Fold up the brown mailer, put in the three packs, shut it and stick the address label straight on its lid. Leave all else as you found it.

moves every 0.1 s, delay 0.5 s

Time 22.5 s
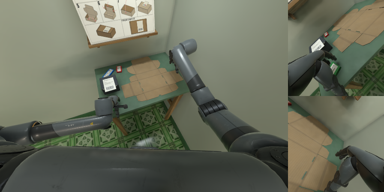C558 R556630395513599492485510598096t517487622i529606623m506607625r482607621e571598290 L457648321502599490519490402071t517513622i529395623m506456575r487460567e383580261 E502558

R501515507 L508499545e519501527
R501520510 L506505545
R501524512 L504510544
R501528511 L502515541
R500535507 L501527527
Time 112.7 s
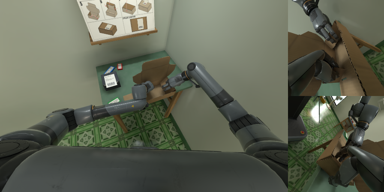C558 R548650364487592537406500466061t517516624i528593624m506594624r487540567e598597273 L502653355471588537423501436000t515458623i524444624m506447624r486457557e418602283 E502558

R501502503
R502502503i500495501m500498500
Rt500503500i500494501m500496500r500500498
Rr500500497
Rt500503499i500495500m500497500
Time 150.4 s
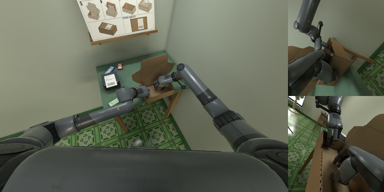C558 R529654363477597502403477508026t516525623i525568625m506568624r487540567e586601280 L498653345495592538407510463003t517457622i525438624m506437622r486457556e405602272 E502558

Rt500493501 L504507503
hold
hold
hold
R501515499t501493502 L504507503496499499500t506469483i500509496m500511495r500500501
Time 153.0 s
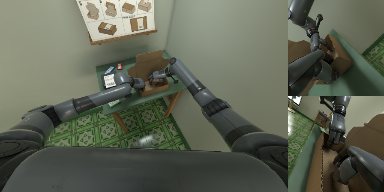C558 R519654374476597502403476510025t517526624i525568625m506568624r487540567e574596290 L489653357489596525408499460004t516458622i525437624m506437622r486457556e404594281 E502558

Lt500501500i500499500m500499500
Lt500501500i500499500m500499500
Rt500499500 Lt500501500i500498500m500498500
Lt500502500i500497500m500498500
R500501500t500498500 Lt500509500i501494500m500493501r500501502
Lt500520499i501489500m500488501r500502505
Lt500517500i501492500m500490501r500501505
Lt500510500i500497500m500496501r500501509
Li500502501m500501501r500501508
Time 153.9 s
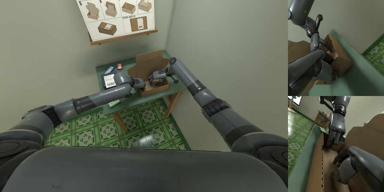C558 R519654374476597502403476510025t517527623i525568625m506568624r487540567e574596290 L489653357489596525408499461009t516460623i525435624m506434623r486457556e404594281 E502558

Rt501498500 Li500502500m500503500r500500509
L499502500m500504500r500500507
hold
L500499501497500499500r500499504
L501484501490499496500r500499503
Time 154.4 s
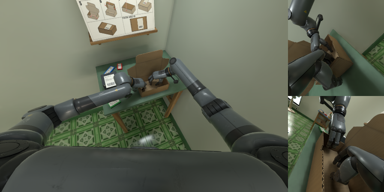C558 R519654374476597502403476510025t517526623i525568625m506568624r487540567e574596290 L489653357489596525408500460038t516479623i526426625m506423624r487460565e405594281 E502558

L501467502484499494500r500499501
Rt499499501 L502457501485498493500r500500497
L503457499489496493500r500500495
L503463499494491493500
L503469500498486494500
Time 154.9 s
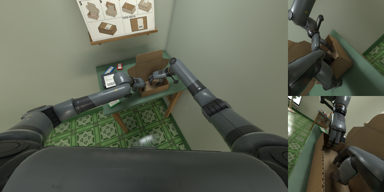C558 R519654374476597502403476510026t517525623i525568625m506568624r487540567e574596290 L489652357490597522408500460036t516479623i526427624m506427624r487460571e404592283 E502558

L502473499501484495500
L503474499503483495500
Rt498498500 L503474499504482496500
L504474499504482496500
L504475500504482496500
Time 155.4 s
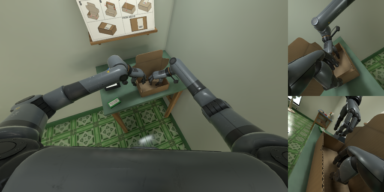C558 R519654374476597502403476510026t517526624i525568625m506568624r487540567e574596290 L491631357502600503413504450036t516479623i526427624m506427624r487460567e401585286 E502558

L504476501504482496500
L504477502504482496500
L505478503504482497500
L506480506504482498500
L508481508504482499500
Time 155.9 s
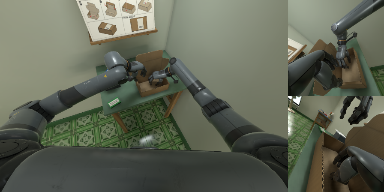C558 R519654374476597502403476510026t517526624i525568625m506568624r487540567e574596290 L493615357508599512438515423036t516479623i526427624m506427624r487460567e401590282 E502558

L508482509504481499500
L508482510504481499500
L508483510504482499500
L508482511504482500500
L509482511504482500500
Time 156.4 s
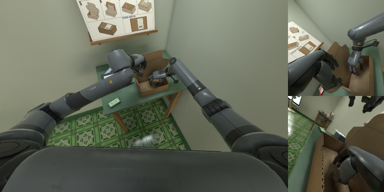C558 R519654374476597502403476510026t517525624i525568625m506568624r487540567e575596290 L495604359508597522465523409036t516479623i526427624m506427624r487460567e410594286 E502558

L508484509504483500500e526491517
L505491505503490500500
L501497502501497500500
hold
hold
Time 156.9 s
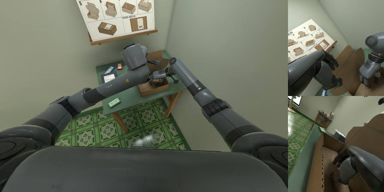C558 R519654374476597502403476510026t517525624i525568625m506568624r487540567e575596290 L499594365501595531499531405036t516479623i526427624m506427624r487460567e425594295 E502558

L501499511500494500500
L503497522500487500500
L503497525500485501500
L502500523500487501500
L500507519500490500500
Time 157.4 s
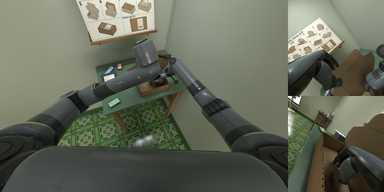C558 R519654374476597502403476510026t517525624i525568625m506568624r487540567e574596290 L501591367497594534511534406036t516479623i526427624m506427624r487460567e429592297 E502558

Rt499498500 L498514515500494500500
L497521512
L497523510501499500500
L498515506
Rt500498501
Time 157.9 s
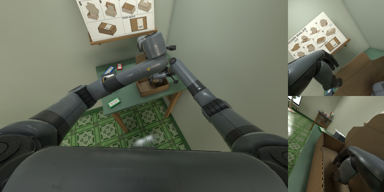C558 R519654374476597502403476510026t517526623i525568625m506568624r487540567e574596290 L501591378489594531532533411036t516479623i526427624m506427624r487460567e440588302 E502558

hold
hold
L500501500
hold
hold
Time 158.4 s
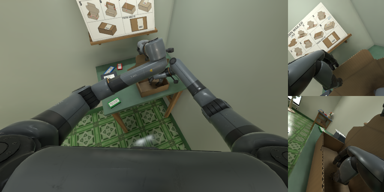C558 R519654374476597502403476510026t517525623i525568625m506568624r487540567e574596290 L500599382488594532534534412036t516479623i526427624m506427624r487460567e440590301 E502558

Le498498502
Rt500498500 L500500499
hold
hold
hold
Lt500496500i500504500m500505500
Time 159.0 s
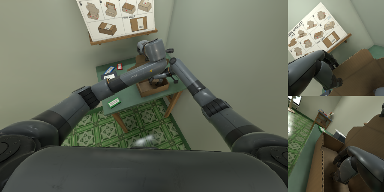C558 R519654374476597502403476510026t517525624i525568625m506568624r487540567e574596290 L500599382488594532534534412036t516479623i526427624m506427624r487460567e440590302 E502558

hold
Lt500496500i500504500m500505500
Lt500497500i500504500m500505500
Lt500497500i500504500m500505500
Rt499498500 Lt500497500i500504500m500505500
Lt500497500i500504500m500505500
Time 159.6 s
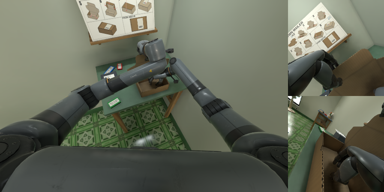C558 R519654374476597502403476510026t517525624i525568625m506568624r487540567e574596290 L500599382488594532534534412029t517476623i526430624m506431624r487460567e439589302 E502558

Lt500497500i500504500m500505500
Lt500496500i500504500m500505500
Lt500496500i500504500m500505500
Lt500496500i500504500m500505500
Lt500496500i500504500m500505500
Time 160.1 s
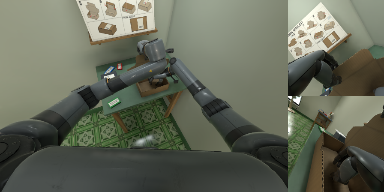C558 R519654374476597502403476510026t517525623i525568625m506568624r487540567e574596290 L500599382488594532534534412019t517472623i525436624m506438625r487460567e439589302 E502558

Lt500496500i500504500m500505500
Lt500496500i500504500
Lt500498500i500505500m500501499
Lt500499500i500503500m500502499
Rt500499500 Lt501493498i500502499m500505498r500500499
